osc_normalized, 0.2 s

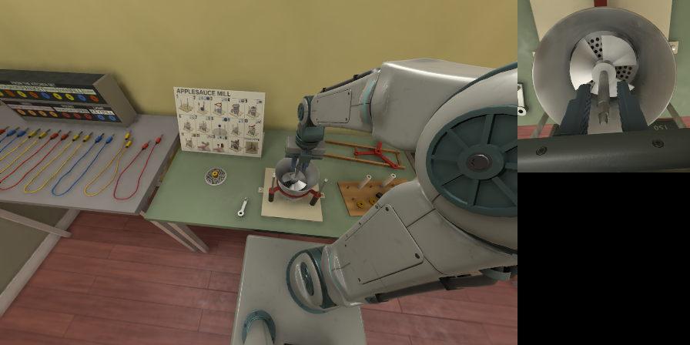R 374 66 178, 0 0 -100, 3 -100 0, 26. Base. Camera -4 159 652, 58 7 -81, 12 -99 0

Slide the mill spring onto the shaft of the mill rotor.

[0.001, 0.001, 0.034, 0.000, 0.000, 0.000, 0.52, 0.000, 0.000, 0.000]
